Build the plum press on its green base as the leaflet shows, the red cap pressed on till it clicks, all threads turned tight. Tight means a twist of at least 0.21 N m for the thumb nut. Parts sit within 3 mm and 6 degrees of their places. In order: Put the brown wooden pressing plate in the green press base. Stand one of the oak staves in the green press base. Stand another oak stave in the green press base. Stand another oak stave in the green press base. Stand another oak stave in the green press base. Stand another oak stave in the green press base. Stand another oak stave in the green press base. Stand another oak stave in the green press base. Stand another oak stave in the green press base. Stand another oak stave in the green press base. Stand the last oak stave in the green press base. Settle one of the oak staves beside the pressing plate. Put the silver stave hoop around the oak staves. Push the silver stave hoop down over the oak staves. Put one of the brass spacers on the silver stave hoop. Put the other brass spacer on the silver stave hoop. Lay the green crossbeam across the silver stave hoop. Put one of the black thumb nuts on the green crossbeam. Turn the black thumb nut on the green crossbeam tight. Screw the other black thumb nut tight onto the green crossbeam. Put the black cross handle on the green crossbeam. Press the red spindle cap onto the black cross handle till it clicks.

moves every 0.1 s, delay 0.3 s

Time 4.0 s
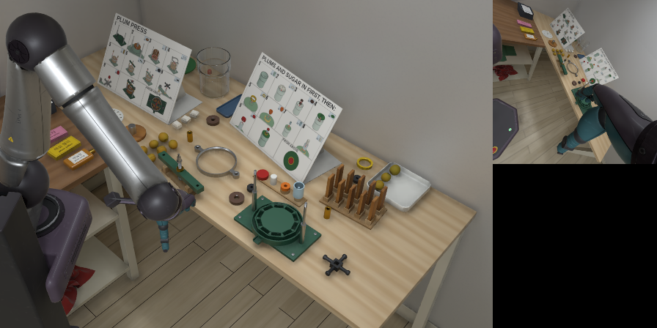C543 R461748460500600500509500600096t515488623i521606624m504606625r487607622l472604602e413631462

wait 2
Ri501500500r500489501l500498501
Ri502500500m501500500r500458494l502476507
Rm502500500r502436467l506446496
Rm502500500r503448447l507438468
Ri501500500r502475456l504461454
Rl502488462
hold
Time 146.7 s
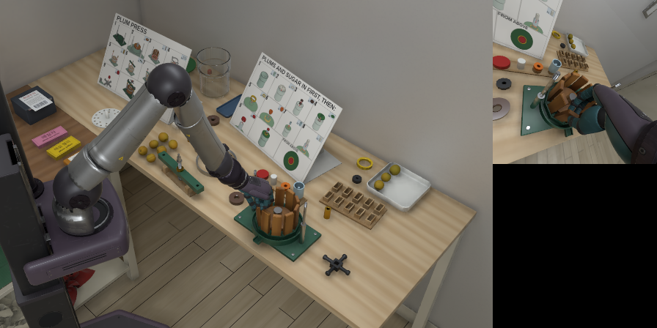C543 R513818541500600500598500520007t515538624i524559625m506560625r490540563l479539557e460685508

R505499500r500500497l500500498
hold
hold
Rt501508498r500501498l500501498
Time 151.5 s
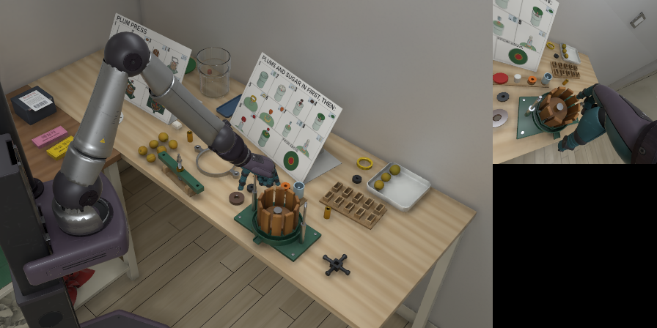C543 R513796543500600501599500517055t515499625i514593626m506544574r490540566l479539560e435674523

R456506552506524501500t501510491i500496496
R462506556506524500500t500509497i501494499m500499498r500500498l500501498
R470506561506523500500t500501497i500500499m500499500r499500500l500501500
R478506564506523499500t500506498i501493495m500500499r500500499l500500499
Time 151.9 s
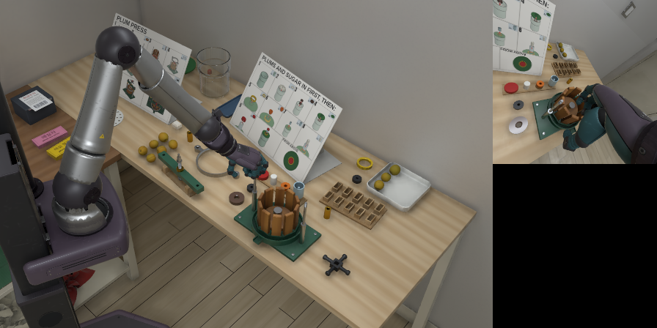C543 R502797557501600507600499496033t516513613i516578609m506544574r490540566l479539560e429674528

R487506566506524499500t501513496i502488495m500500497r500500497l500500498e501525537
R494510565506524498500t501518496i503483494r500500497l501500497
R499519562506523498500t500494498i499507500m500500502r500500501l501500501
R501532556506522497500m500500502r500500502l500500502
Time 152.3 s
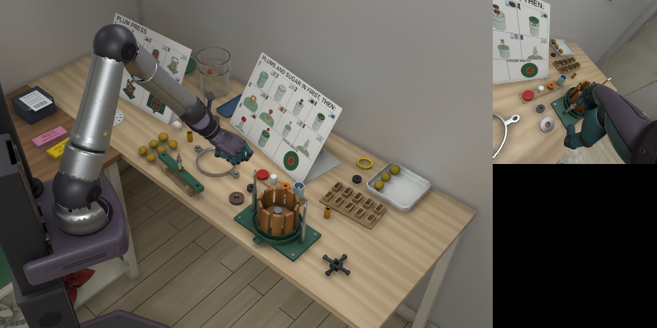C543 R493799576504599513596500471025t516519609i516574609m506543573r490540565l478539559e428679537

R502545546505520497500i498514502m500500502
R502556534505517497500m500500501r500500501l500500501
R500563524504514498500r500500501e506559540
R500567515503512498500e505560535
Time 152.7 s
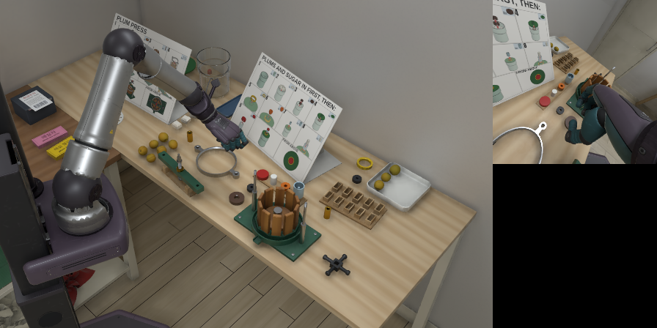C543 R493806596510598517585500448026t516519607i516576608m506543573r490540565l479539559e430692551

R500569508503510498500e504561531
R499565504502508498500e504556524
R500552501e503545517
R499535499e502531511
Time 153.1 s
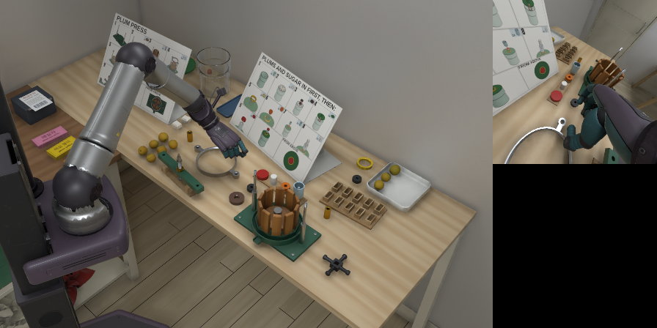C543 R493826604515597518576500435030t516516607i516578607m506543574r490540566l479539559e432711563

R499519499e501518506
Re500509503
hold
hold
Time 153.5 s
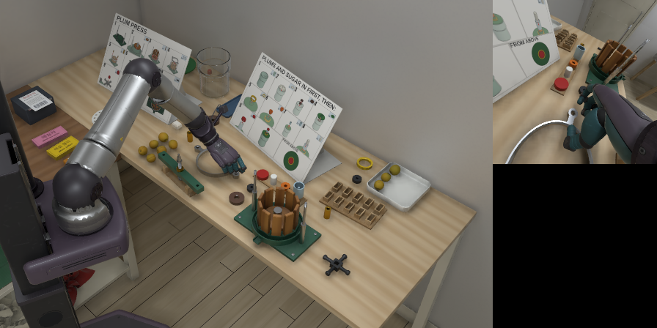C543 R494842605518597519572500431030t516516607i516578607m506543574r490540566l479539559e433723568

hold
R502500497
R504503496501500500500
R504510496
R502516498
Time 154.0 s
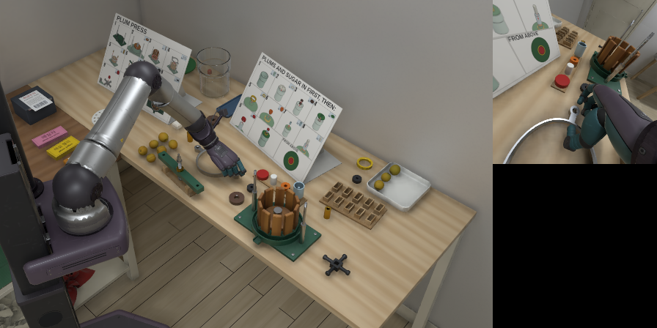C543 R493843605518597519572500431030t516516607i516578607m506543574r490540566l479539559e433723568

R501517499
R500514499
R500508499
hold
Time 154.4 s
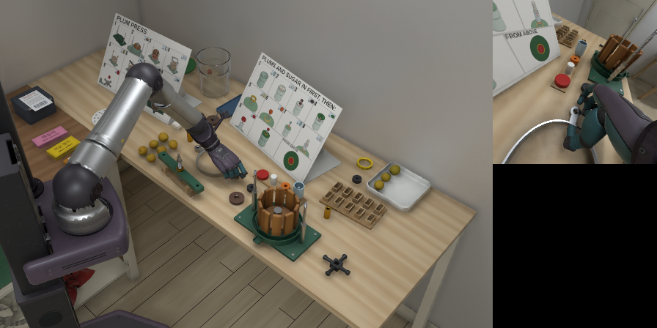C543 R494846604518596519572501431030t516516607i516578607m506543574r490540566l479539559e434727568

hold
Rm500500502
R499502499
hold
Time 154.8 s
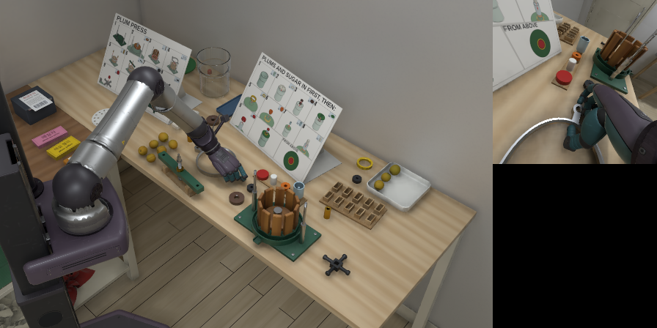C543 R495849604518596519572500431030t516516607i516578607m506543573r490540566l479539559e434728569

Rt500503499i500495500
Rt500504499
Rt500504499m500501501
Rt500501500i501495500
Rt500503499i500497499m500500501
Rt501511498i502490497m500500499r500500498l500500498
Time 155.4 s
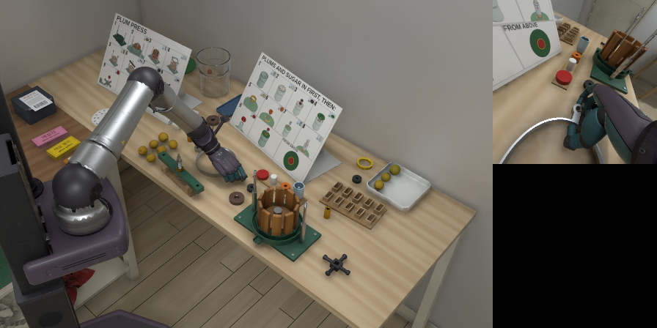C543 R495849604518596519572500431026t516518607i516573608m506544573r490540566l479539559e434728569

Rt502518495i503484493m500500497r500500497
Rt502521494i503482492l501500497
Ri503481492m500500497r500500497
Rt502521493m500500497r500500497l501501497
Rm500500497
R500500499m500500497r500500497l500500498
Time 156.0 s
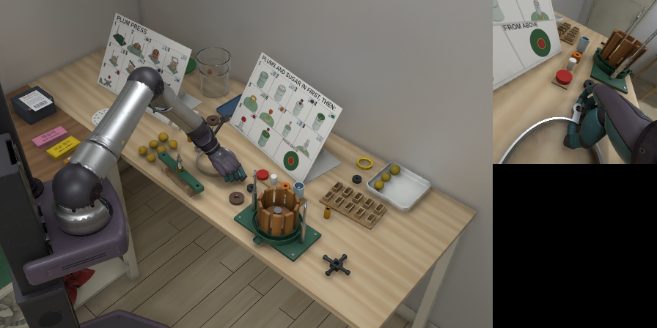C543 R495849605518596520573501431024t516519607i517572607m506544569r490540563l479539557e434728569

R500499499m500500497l500500498
R500496498m500500497r500501497l500500498
R500492498
R500486498m500501498l500501498
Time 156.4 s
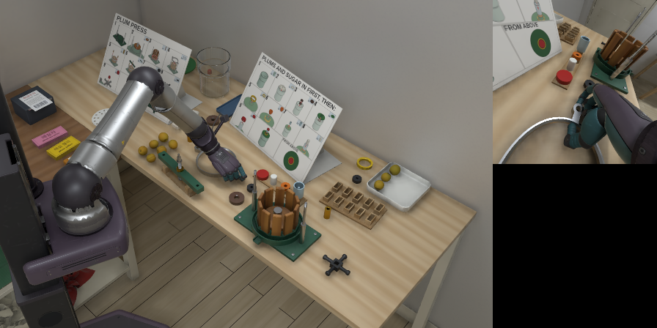C543 R494849605518596520573501431024t516519607i517573608m506544566r490540559l479540554e434728569

R500480499r499501498
R499475499e496481496
R499468499
R499458498t502521491r500502499l500501500
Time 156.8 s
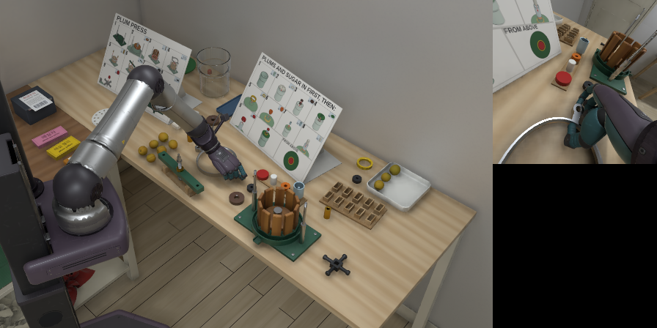C543 R495846604518596519572500431024t516519608i517572608m506545563r490541557l478541552e434726568

R501447496501500501500
R504437492e500452478
R509432486502500502500e500447472
R514432476
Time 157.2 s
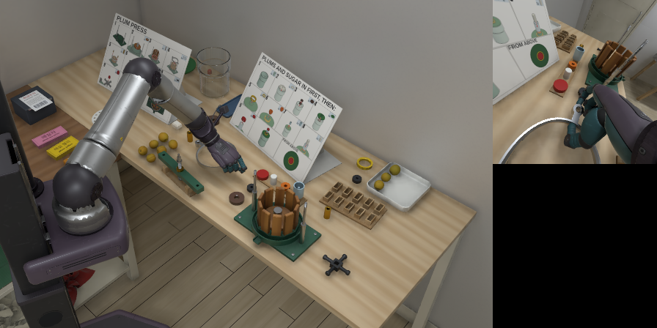C543 R495835604519596519572500431024t516519608i517572608m506545563r490543556l478542551e433717566

R520436467503500503500
R526444458
R532452451503499503500
R535462445503499503500e513466460
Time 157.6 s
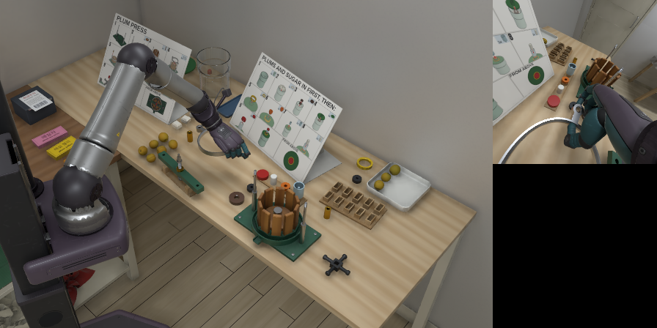C543 R498815599518596520572501431024t516519608i517572608m506545563r490543556l478542551e433700556

R538470441
R539477439503500503500
R540481437503500503500
R541484436503500504500
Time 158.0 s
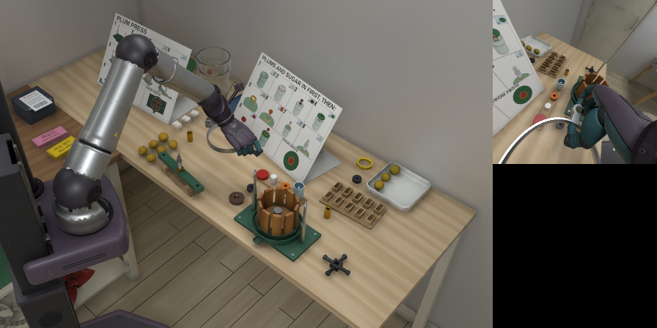C543 R509802583515596522573504432024t516520608i517572608m506545563r490543556l478542551e437688544

R541485436503500504500e520488463
R541486437503500503500e520491464
R540486437503499503500
R541487436503499503500
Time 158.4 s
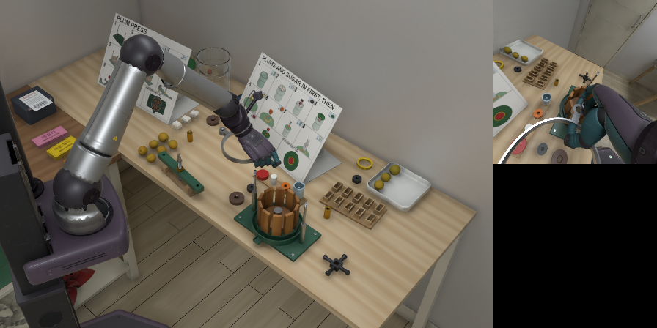C543 R522797564512596524573508432024t516520608i517572608m506545563r490543556l478542551e443683532

R541489435
R540496437503500503500
R537503441503500502500
R527508457503500502500
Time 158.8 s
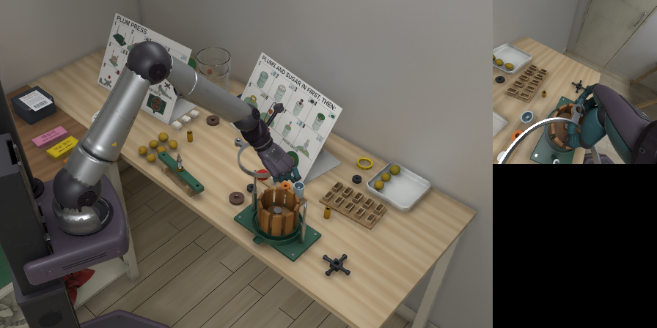C543 R535794545510596526573511433024t516520608i517572608m506545563r490543556l478542551e449681520

R515510475
R505508490e508507501
R500507497e504505506
R499506499e503504506
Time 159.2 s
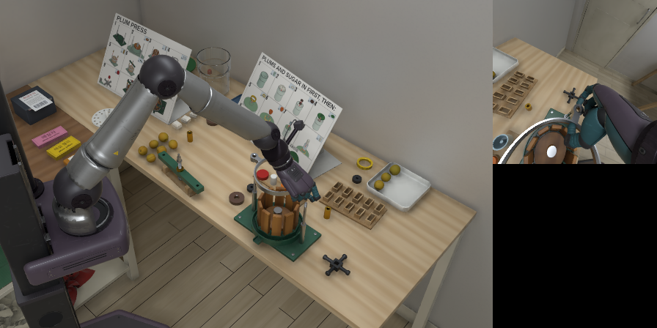C543 R545796530508596528573514433024t516520608i517572608m506545563r490543556l478542551e457683511

R499504499e504504502
Re503503499
R499500499e503502497
Re503501497
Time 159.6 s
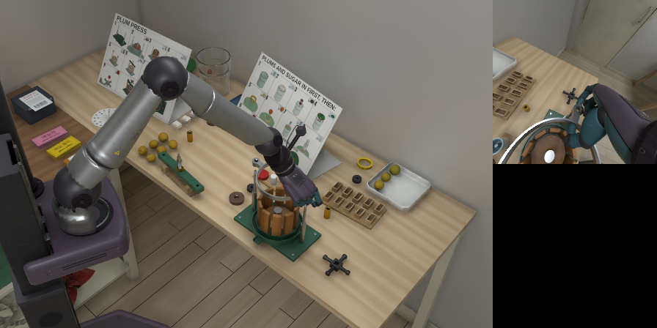C543 R546798529508596528573514433024t516520608i517572608m506545563r490543556l478542551e458685513

Re503501496
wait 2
R498499501498499502500
R497500503496498502500
R497503504496497502500
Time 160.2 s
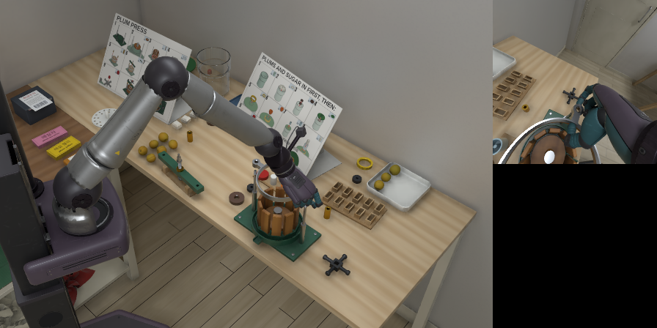C543 R546799529508596528573514433024t516520608i517572608m506545563r490543556l478542551e458685513

R497505502498498502500
R498507500t502521490i503481493
R499508499
R499507499
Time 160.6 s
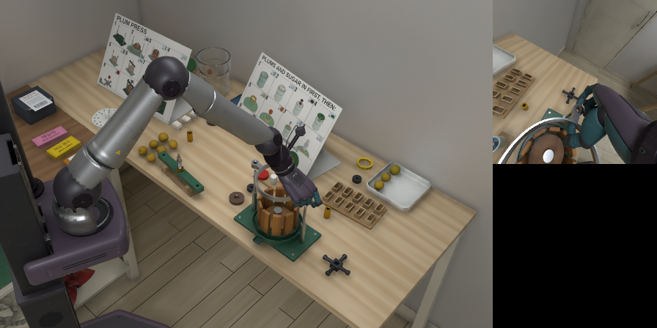C543 R545800530506597524574512434024t516520608i517572608m506545563r490543556l478542551e458686515

R499506500
hold
R498502499
R498499499
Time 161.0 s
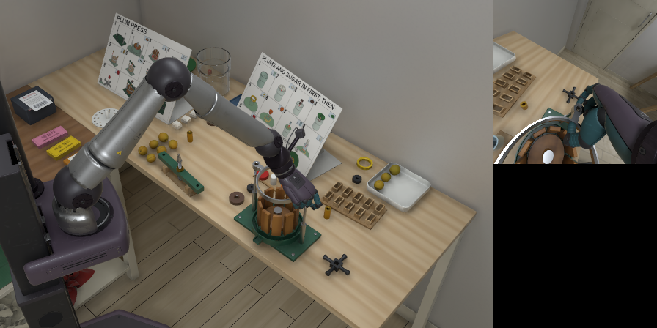C543 R545802530506597524575512434024t517521608i516573608m506545563r490543556l478542551e459687516

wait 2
R497498499498498503500
R496499499496497505500
R496500499496497504500
R496503499497498502500
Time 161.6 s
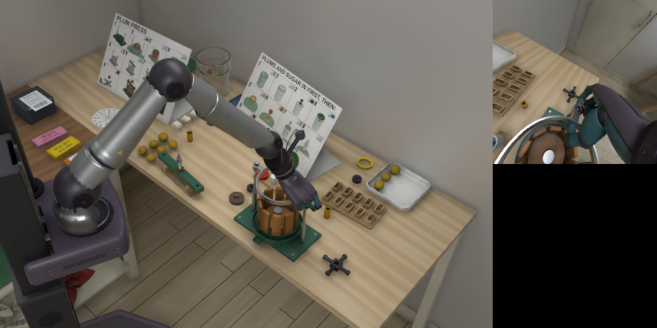C543 R545803530506597524575512434024t517521607i516574608m506545563r490543556l478542551e460688516

R496506499498499500500
R496507499498500499500
R496507499498500499500
R496506499t500518492i504479491
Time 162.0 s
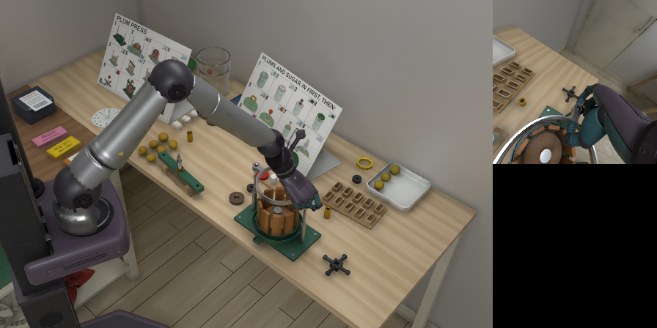C543 R545803530503598520576511436023t518521607i516574609m506545563r490543556l478542551e460688516

hold
hold
hold
R497497498502500502500
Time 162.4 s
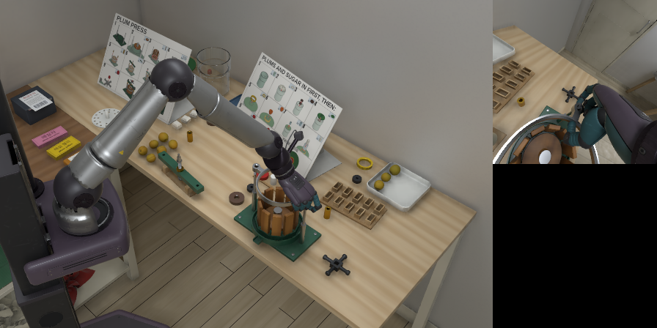C543 R545805530504598518577508436023t518522606i516574609m506545563r490543556l478542551e460689518

R498492498504500504500
R498491497504500505500t498517493i503478489
R498491498
R497493498
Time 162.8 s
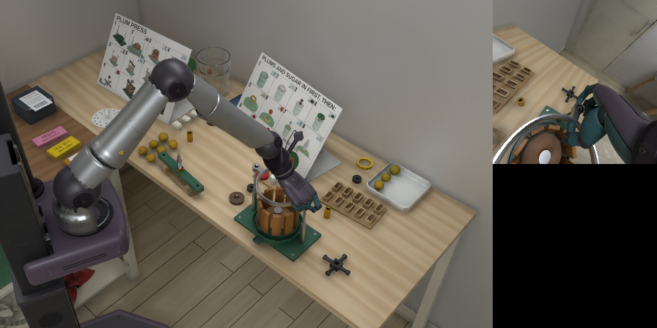C543 R545805530503598519576510436023t518522607i517574609m506545563r490543556l478542551e461689517

hold
hold
hold
R495496498501501499500
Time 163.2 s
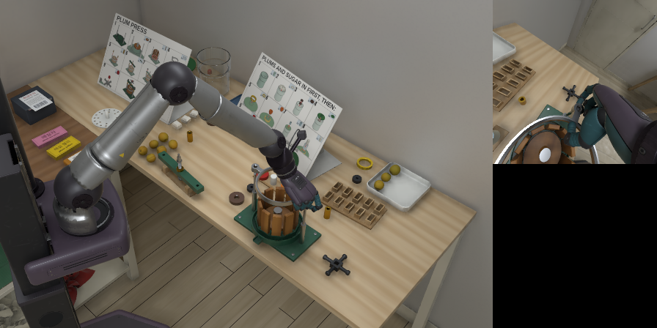C543 R545804530500598521576513437023t517521607i516574609m506545563r490543556l478542551e461688514

R493495498501501498500
R493497498500499498500
R493500498499498498500
Rt501518493
R494501498500501500500
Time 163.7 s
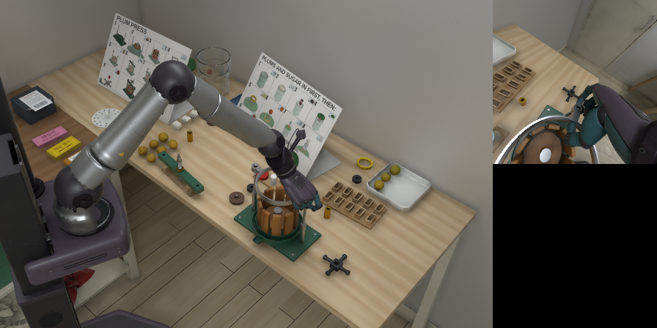C543 R545803530502598521576512437023t517522607i516574609m506545563r490543556l478542551e460688514

R494501498500503501500
hold
R495500498500504501500
hold
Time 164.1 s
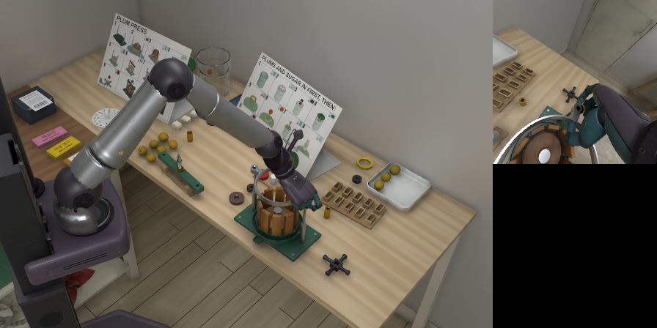C543 R545803530504598520577510437023t518522607i516574609m506545563r490543556l478542551e460687516

R495500498501502501500
R495500499501499501500
R494502499500499500500
R494504499499499499500
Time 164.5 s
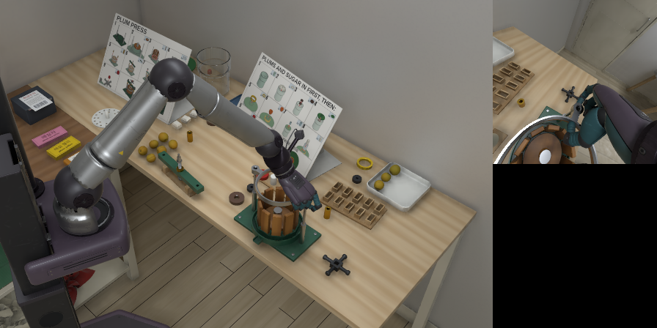C543 R545804530504598519575510435023t518521608i516574608m506545563r490543556l478542551e460688516

R494506499
R494506499499500500500
hold
hold
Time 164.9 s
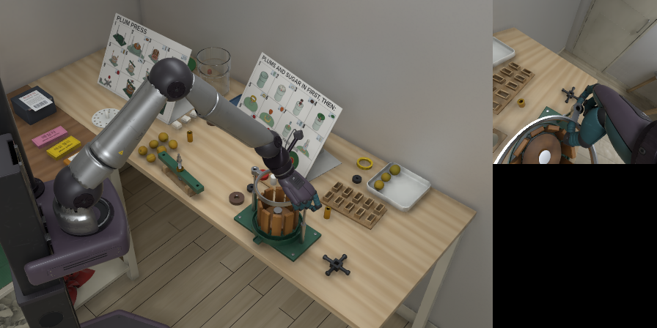C543 R545804530505598519576508436023t518522608i516574608m506545563r490543556l478542551e459688518

hold
R494506499501500500500
R494510499500501499500
R494515500499501498500t499519492i504479491
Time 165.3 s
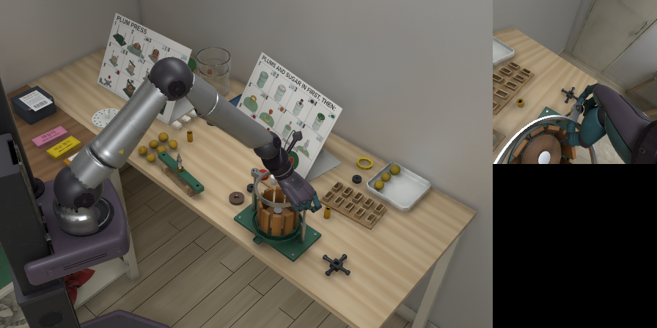C543 R545805530506598518577507436023t518522608i516574608m506545563r490543556l478542551e459689519

R494517500498501497500
R493517500497500497500
R492515501498500497500
R492512502498500498500
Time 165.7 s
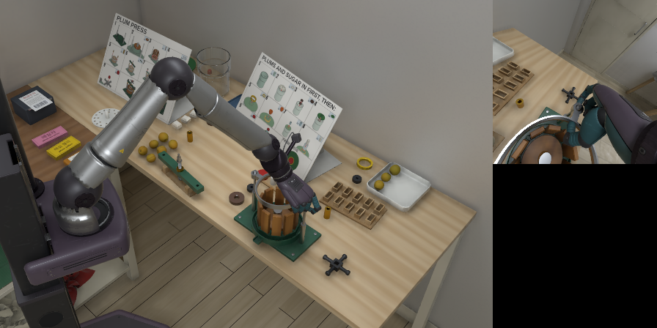C543 R545808530509598516576504435023t518522607i517574608m506545563r490543556l478542551e459691523

R491509503
hold
hold
hold
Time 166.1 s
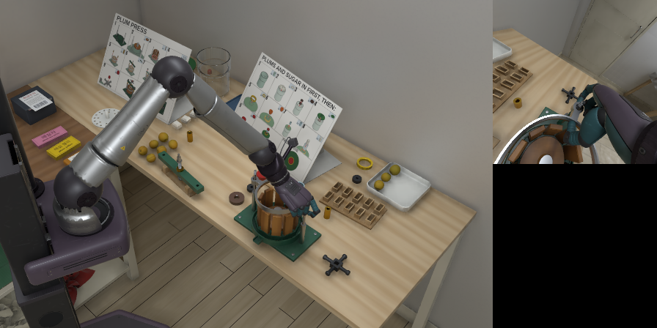C543 R545812530512598514576500435022t518523607i517576608m506545563r490543556l478542551e459694529

hold
Rt513490506i500499500l501500500
Rt509492508
Rt505495508
R497502503499499499500t501491507
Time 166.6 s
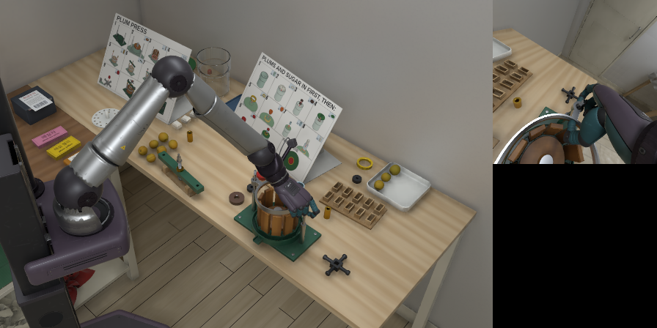C543 R544812530512598513576499435022t520524608i517577608m506545563r490543556l478542551e459694529

Rt495488506
Rt495487505
Rt495489503
R497501501500500500500t497492503
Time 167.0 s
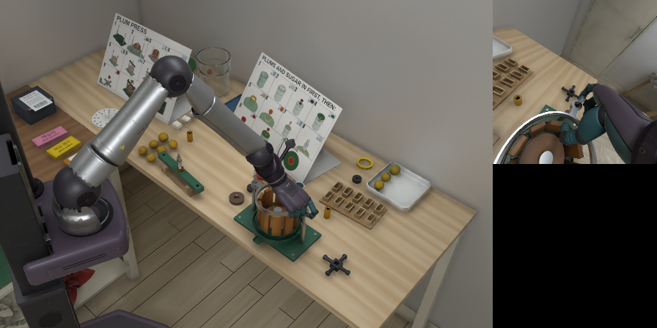C543 R543813530512598513576499435037t526512619i517581609m506545563r490543556l478542551e458695530

Rt498493502
Rt499494502
Rt499493501
Rt499493500
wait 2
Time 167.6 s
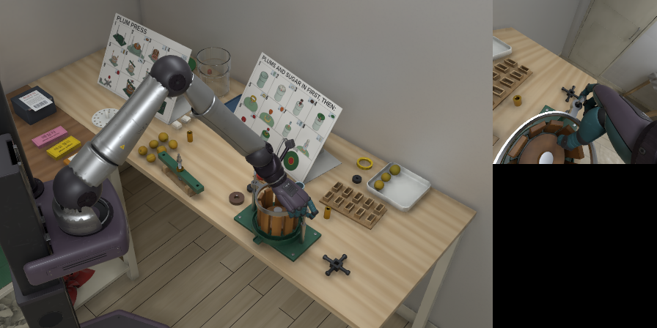C543 R543813530513598513576499435052t520496624i517581609m506545563r490543556l478542551e458695531

R498504501506500498500
R498508501512500495500
R497513501518500493500
R497515501520500493500
R496516501516500495500
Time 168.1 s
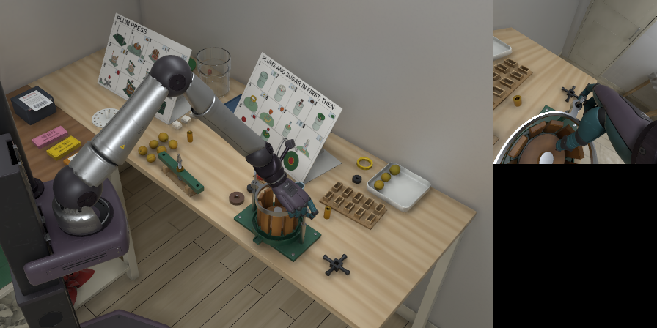C543 R543813530514598515576500435057t519490623i517580608m506545563r490543556l478542551e458695532

R498515501510500496500
R499515499i500499500
R499515500
R499513500
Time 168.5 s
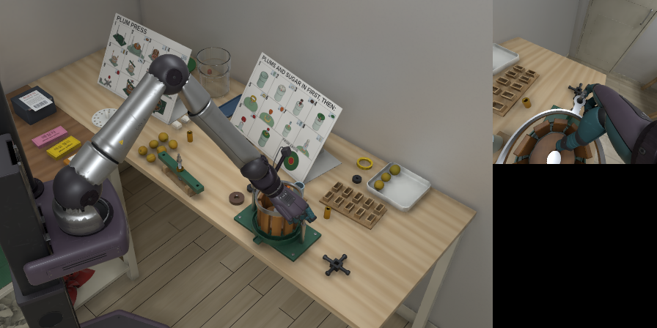C543 R543818532520592533576507435056t519490623i517577608m506545563r490543556l478542551e454703544

R499510499501500500500
R499507499
hold
hold
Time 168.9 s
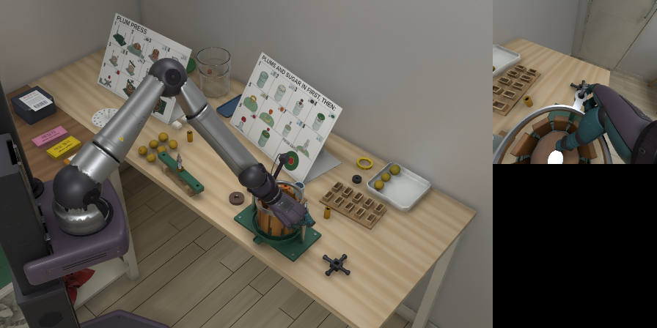C543 R543822532521591535576507436056t519490623i517577608m506545563r490543556l478542551e453710550

hold
R501492498
R503483496
R503468496
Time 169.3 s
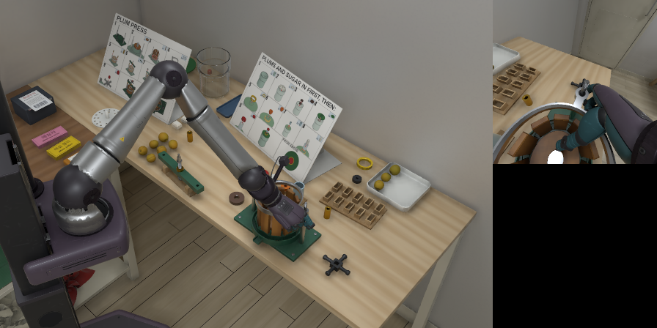C543 R543824532521591536576508436056t519490623i517577608m506545563r490543556l478542551e453711550

R501456496
R500445497t498498500
R500440498t497497499e497437429
R500436500e492443428
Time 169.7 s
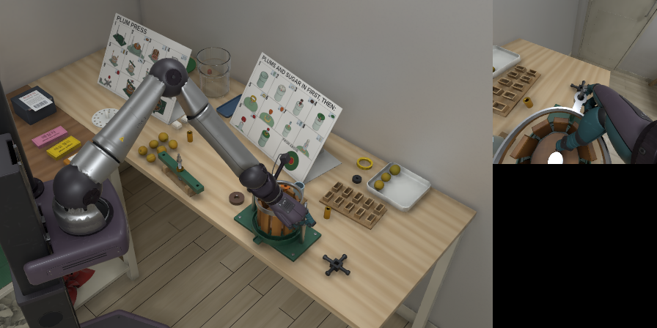C543 R544818531521591536576508436056t519490623i517576608m506545563r490543556l478542551e454702543

R499443499
R499460499t499499500
R499477499t499499500
hold
